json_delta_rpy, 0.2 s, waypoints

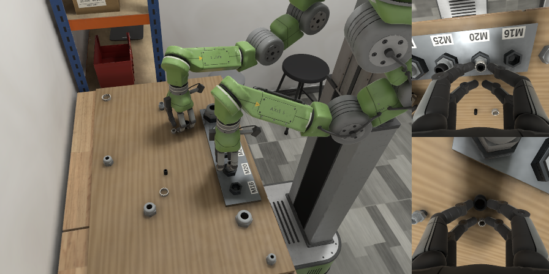R 466 -86 32, 0 0 -100, -39 92 0, 22, tips 19 -19 146, 18 19 146, -18 16 145, -18 -14 144. L 365 133 68, 0 0 -100, 11 99 0, 22, tips 18 19 146, 18 -19 146, -18 -11 144, -18 11 144. Base. Camera 547 740 832, -14 -68 -72, -98 19 1

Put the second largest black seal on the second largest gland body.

{"right": {"position": {"x": 0.1, "y": 0.0, "z": 0.1}, "grip": 0.03, "thumb": {"thumb_x": 0.0, "thumb_y": 7.8, "thumb_z": -3.2}, "index": {"index_x": 0.0, "index_y": -10.0, "index_z": -3.0}, "middle": {"middle_x": 0.0, "middle_y": -7.1, "middle_z": -2.6}, "ring": {"ring_x": 0.0, "ring_y": 7.0, "ring_z": -2.0}}, "left": {"position": {"x": 3.0, "y": -0.2, "z": 5.5}, "grip": 0.20, "thumb": {"thumb_x": 0.0, "thumb_y": 0.3, "thumb_z": 0.0}, "index": {"index_x": 0.0, "index_y": -1.7, "index_z": 0.0}, "middle": {"middle_x": 0.0, "middle_y": -8.0, "middle_z": 2.0}, "ring": {"ring_x": 0.0, "ring_y": 8.0, "ring_z": 2.0}}, "base": {"forward": 0.2, "left": 0.1, "turn_left": 0.0}}
